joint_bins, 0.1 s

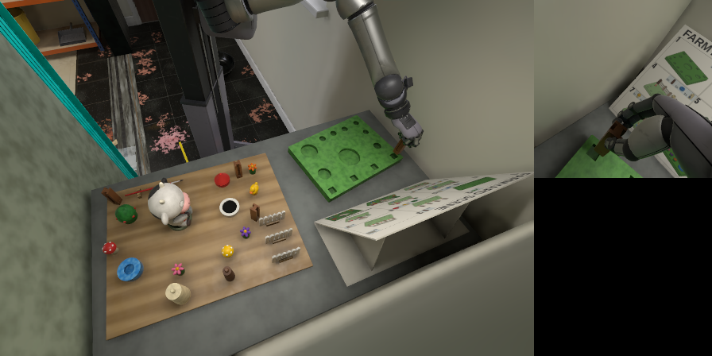R joints 110 -7 -25 75 -81 7 142, 657 -266 116, 24 22 -95, 70 -72 1, 15, tips 12 24 105, 19 53 105, 5 52 105, -8 37 47. Torso joints 825. Base. Camera 309 -852 702, -8 53 -84, 99 17 1

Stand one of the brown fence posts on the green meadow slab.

128 129 129 127 126 128 130 1 128 128 128 128 128 128 128 128 128 128 128 128 128 128 128 128
